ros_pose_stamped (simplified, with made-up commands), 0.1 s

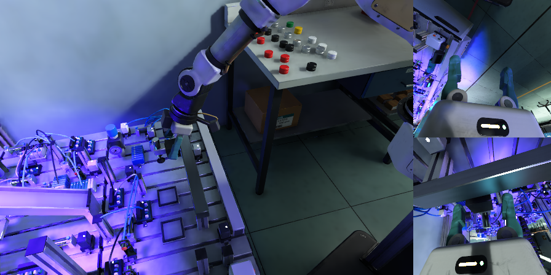R 441 -562 874, 39 -14 -91, 34 94 0, 67. L 402 -25 1033, 0 0 -100, 0 100 0, 72. Camera 605 -111 1338, -38 -62 -69, -83 56 -5
right_pose: {position: {x: 0.4409, y: -0.5623, z: 0.8741}, orientation: {x: 0.171, y: 0.962, z: -0.037, w: 0.211}}
right_gripper: {position: 0.0670}
left_pose: {position: {x: 0.4024, y: -0.0249, z: 1.0333}, orientation: {x: 0.001, y: -1.000, z: -0.001, w: 0.001}}
left_gripper: {position: 0.0720}

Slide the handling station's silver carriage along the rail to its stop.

right_pose: {position: {x: 0.4472, y: -0.5644, z: 0.8602}, orientation: {x: 0.171, y: 0.961, z: -0.039, w: 0.213}}
left_pose: {position: {x: 0.4023, y: -0.0247, z: 1.0333}, orientation: {x: 0.001, y: -1.000, z: 0.000, w: 0.000}}
